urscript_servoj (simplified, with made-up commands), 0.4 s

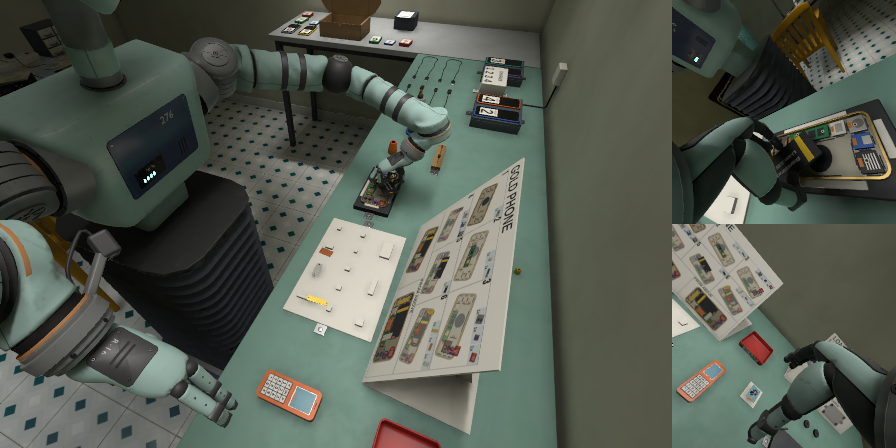R joints 144 108 -124 131 -119 73 -149, 437 -324 268, 0 0 -100, 100 0 0, 81, tips 13 -10 103, 18 89 104, 3 90 105. L joints 66 59 -61 66 157 -126 -81, 488 320 40, 1 -1 -100, 82 58 0, 22, tips 13 -15 91, 14 -62 92, 6 -38 53. Torso joints 218. Base. Camera 627 -355 629, -27 62 -74, 93 38 -2
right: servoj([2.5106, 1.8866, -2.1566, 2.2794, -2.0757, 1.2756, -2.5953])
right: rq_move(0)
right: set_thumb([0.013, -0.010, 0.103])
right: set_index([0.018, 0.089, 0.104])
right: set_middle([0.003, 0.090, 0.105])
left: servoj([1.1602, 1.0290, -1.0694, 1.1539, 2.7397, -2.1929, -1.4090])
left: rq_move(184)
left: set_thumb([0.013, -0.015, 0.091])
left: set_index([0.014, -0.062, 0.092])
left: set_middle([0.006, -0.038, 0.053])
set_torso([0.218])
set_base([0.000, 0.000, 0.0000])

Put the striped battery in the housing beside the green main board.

left: servoj([1.1951, 0.9866, -1.1319, 1.1474, 2.7454, -2.5064, -1.6315])
left: rq_move(233)
left: set_thumb([0.014, -0.023, 0.089])
left: set_index([0.014, -0.053, 0.089])
set_base([0.000, 0.000, 0.0002])
